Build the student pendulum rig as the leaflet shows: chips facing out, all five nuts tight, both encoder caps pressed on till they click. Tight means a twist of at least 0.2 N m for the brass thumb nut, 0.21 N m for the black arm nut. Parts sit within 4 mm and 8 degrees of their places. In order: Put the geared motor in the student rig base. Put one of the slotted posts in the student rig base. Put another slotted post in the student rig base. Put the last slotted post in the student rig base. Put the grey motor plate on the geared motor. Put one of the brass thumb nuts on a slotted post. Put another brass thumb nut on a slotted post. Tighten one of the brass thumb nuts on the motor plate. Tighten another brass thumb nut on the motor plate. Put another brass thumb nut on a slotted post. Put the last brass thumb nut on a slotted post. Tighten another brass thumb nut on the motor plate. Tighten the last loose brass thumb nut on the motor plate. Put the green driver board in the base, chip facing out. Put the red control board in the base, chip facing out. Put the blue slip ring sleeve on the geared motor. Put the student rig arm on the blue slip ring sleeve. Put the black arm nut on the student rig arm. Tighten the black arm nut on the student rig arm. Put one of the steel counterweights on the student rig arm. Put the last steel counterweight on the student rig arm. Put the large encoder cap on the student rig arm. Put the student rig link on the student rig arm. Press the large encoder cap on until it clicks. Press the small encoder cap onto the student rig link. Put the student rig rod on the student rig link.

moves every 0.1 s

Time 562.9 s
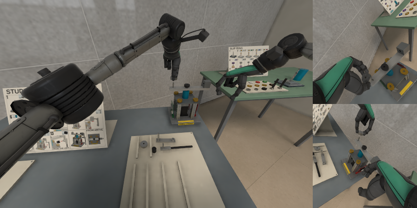C535 R576558350486598490439499579038t515520624i524573626m506573625r491540566l478539559e612525256 L521547372500600500481500402024t513474624i523435625m506434625r490457556l478458551e455525294 E506521

hold
hold
Lt503480495i499508498m500511495
hold
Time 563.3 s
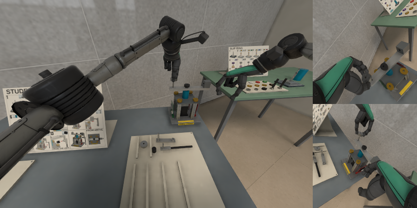C535 R576558350486598490439499579038t515520624i524573626m506573625r491540566l478539559e612525256 L521548372500600500481500402024t513474624i524435625m506434625r490457556l478458551e455525294 E506521

L499500500501500500500
L499503501502500501500
L499505501502500502500
L500506500502500502500
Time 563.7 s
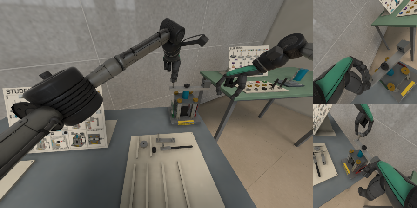C535 R576558350486598490439499579038t515520624i524573626m506573625r491540566l478539559e612525256 L521550373498600502480502402024t514474624i524435625m506434625r490457556l478458551e454526294 E506521

L500506500502500502500
L500508500
L500507500
hold
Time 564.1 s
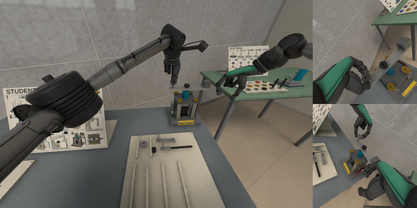C535 R576558350486598490439499579038t515520624i524573626m506573625r491540566l478539559e612525256 L521553373497600503480503402024t514474624i524435625m506434625r490457556l478458551e454528295 E506521

hold
hold
L500505499
L500510499
L500514500
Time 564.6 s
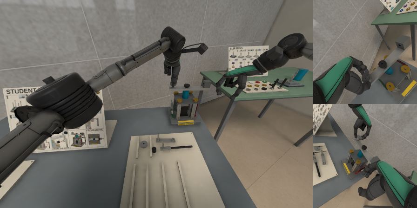C535 R576558350486598490439499579038t515520624i524573626m506573625r491540566l478539559e612525256 L521555373497600504480503402024t514474624i524435625m506434625r490457556l478458551e453529295 E506521

L500512500
L500507499
hold
hold
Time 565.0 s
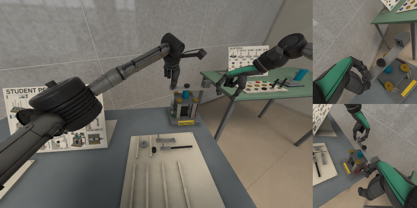C535 R576558350486598490439499579038t515520624i524573626m506573625r491540566l478539559e612525256 L521558373497600504480503402024t514474624i524435625m506434625r490457556l478458551e452531295 E506521

L500500500
hold
Lt502485496i499506498m500508497
Lt501495499i500502499m500503499
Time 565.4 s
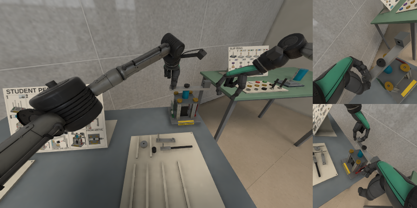C535 R576558350486598490439499579038t515520624i524573626m506573625r491540566l478539559e612525256 L521558373497600503480503402024t514474624i524435625m506434625r490457556l478458551e452531295 E506521

Lt500501500i500499500m500499500
Lt500501500i500499500m500499500
Lt500501500i500498500m500498500
Lt500502500i500498500m500498500
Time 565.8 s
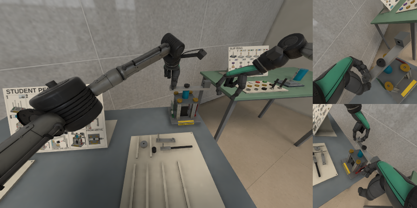C535 R576558350486598490439499579038t515520624i524573626m506573625r491540566l478539559e612525256 L521559373497600503480503402029t514476625i524433625m506431625r490457556l478458551e452531295 E506521

Lt500505500i500494500m500495500r500501501l500501501
Lt501508500i500490500m500492500r500503503
Lt501506500r500502506l501502505
Ll501501504
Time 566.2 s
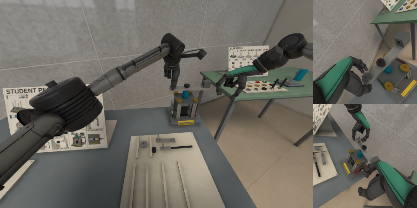C535 R576558350486598490439499579038t515520624i524573626m506573625r491540566l478539559e612525256 L521559373497600503480503402044t515483625i524424625m506424625r490460559l478460553e452531295 E506521

Lr500500503l501502504
Lr500500502l500501504
Lr500500502l500500504
Lr500500502
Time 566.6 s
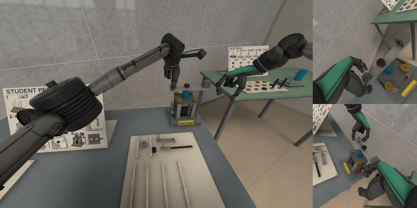C535 R576558350486598490439499579038t515520624i524573626m506573625r491540566l478539559e612525256 L521559373497600503480503402046t515484625i524423625m506423625r490460563l479461558e452531295 E506521

L499497499r500500502
L499487499r500500502
L499476498i500499500m500499500
L492470489500498499500
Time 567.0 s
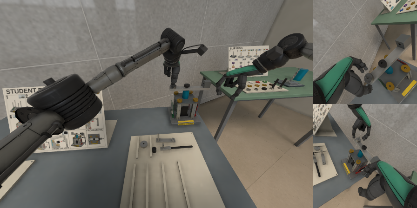C535 R576558350486598490439499579038t515520624i524573626m506573625r491540566l478539559e612525256 L520554373497600503480503402046t515484625i524423625m506423625r490460565l479461560e453529295 E506521

L483473477500497499500e474489501
L474485466499495500500
L469498459499494500500
L467506456498494499500
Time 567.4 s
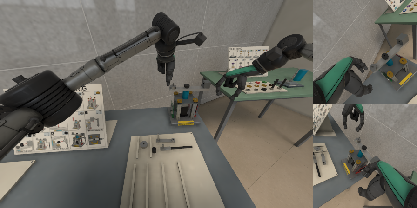C535 R576559350486598490439499579038t515520624i524573626m506573625r491540566l478539559e612525256 L511547360498600504487503401047t515484625i524422625m506422625r490460566l479461560e438528295 E506521

L467508456498494499500
L467510457497494500500e460508492
L468515457497494500500e463508490
L470522460498494500500e465512488
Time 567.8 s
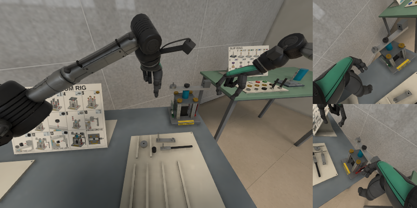C535 R576558350486598490439499579038t515520624i524573626m506573625r491540566l478539559e612525256 L498551342499600502496502400047t515484625i524422625m506422625r490460566l479461560e420532292 E506521

L473529463498494500500
L477538468498495500500
L480544473498496500500
L484549478498497500500
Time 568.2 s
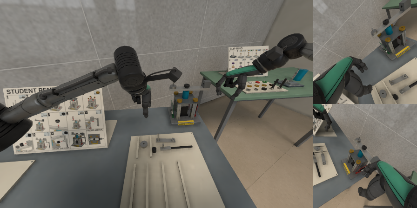C535 R576558350486598490439499579038t515520624i524573626m506573625r491540566l478539559e612525256 L488566328500600501503501400047t515484625i524422625m506422625r490460566l479461560e407541286 E506521

L487551482498498501500e482519487
L489551485499498501500e485517487
L491548486499498500500e487517488
L494540489e491515490
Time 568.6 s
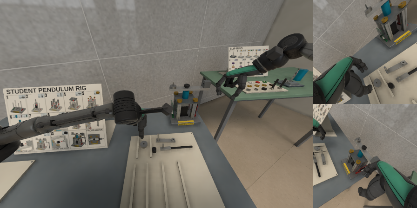C535 R576558350486598490439499579038t515520624i524573626m506573625r491540566l478539559e612525256 L483587321500600499506499400047t515484625i524422625m506422625r490460566l479461560e401549280 E506521

R500500500 L496532494e494512493
L498517498
L499506499
hold
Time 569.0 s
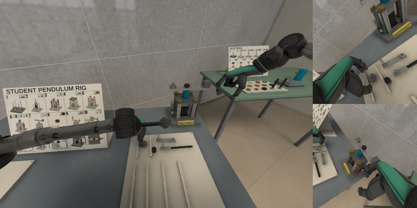C535 R576558350486598490439499579038t515520624i524573626m506573625r491540566l478539559e612525256 L482596320500600499507499400047t515484625i524422625m506422625r490460566l479461560e399552278 E506521

hold
L501507501
L502516502
L502521502
